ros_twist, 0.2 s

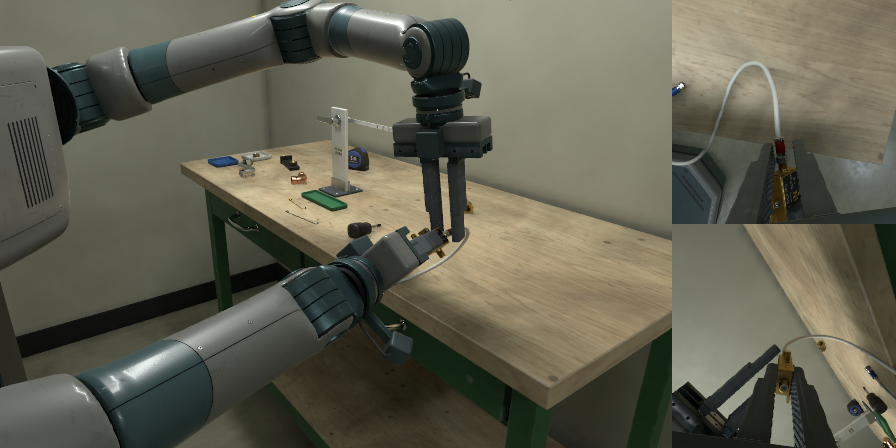R 713 68 131, 43 90 -8, -64 24 -73, 16. L 743 125 131, 13 1 -99, 90 -42 11, 21. Camera 717 -598 417, -18 92 -36, 98 19 -2

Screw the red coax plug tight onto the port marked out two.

right_twist: {linear: {x: 0.000, y: 0.000, z: -0.004}, angular: {x: -0.12, y: -0.23, z: 0.04}}
right_gripper: {position: 0.000}
left_twist: {linear: {x: 0.000, y: 0.000, z: 0.000}, angular: {x: 0.00, y: 0.00, z: 0.00}}
left_gripper: {position: 0.000}
